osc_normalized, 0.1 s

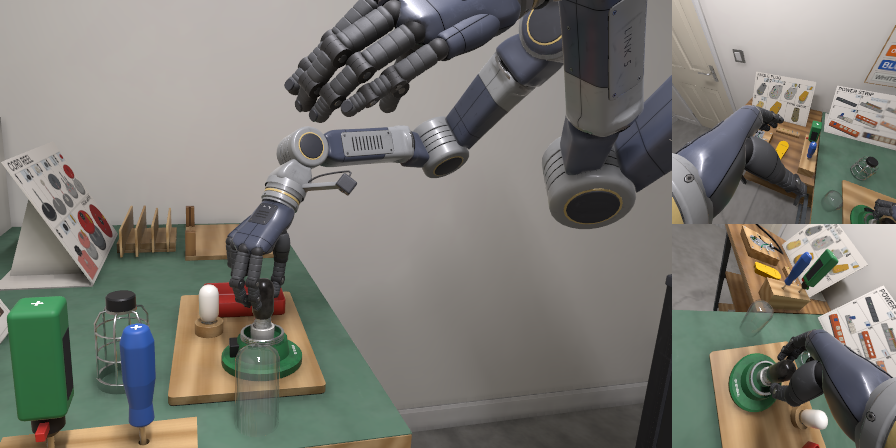R 530 -219 124, 0 -1 -100, 71 71 -1, 37, tips 15 21 125, 24 73 126, 6 73 125, -10 40 66, -21 39 60. L 500 105 423, 42 -47 -78, -80 -59 -7, 96, tips 15 12 123, 21 -106 124, 4 -106 125, -13 -107 122, -28 -104 102. Base. Camera 623 548 423, -25 -94 -23, -97 24 5

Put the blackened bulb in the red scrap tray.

[0.002, 0.004, -0.003, 0.000, -0.001, -0.285, 0.22, 0.000, 0.000, 0.000, 0.000, 0.000, 0.000, 0.000, 0.000, 0.000, 0.000, 0.000, 0.000, 0.000, 0.000, 0.000, 0.000, 0.000, 0.000, 0.000, 0.000, 0.000, -1.00, 0.000, 0.000, 0.000, 0.000, 0.000, 0.000, 0.000, 0.000, 0.000, 0.000, 0.000, 0.000, 0.000, 0.000, 0.000, 0.000, 0.000, 0.000]
